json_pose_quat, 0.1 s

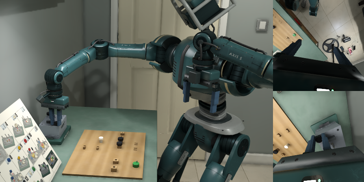R 568 -336 98, 0 -1 -100, 61 -79 0, 22. L 308 249 314, 0 0 -100, 0 100 0, 110. Base. Camera 1094 943 671, -58 -76 -30, -80 59 3
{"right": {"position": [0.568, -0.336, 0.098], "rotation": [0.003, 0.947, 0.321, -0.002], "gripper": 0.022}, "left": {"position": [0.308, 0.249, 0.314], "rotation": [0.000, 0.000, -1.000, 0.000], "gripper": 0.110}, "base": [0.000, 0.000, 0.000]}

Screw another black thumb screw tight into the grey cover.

{"right": {"position": [0.567, -0.335, 0.098], "rotation": [0.003, 0.905, 0.426, -0.002], "gripper": 0.037}}
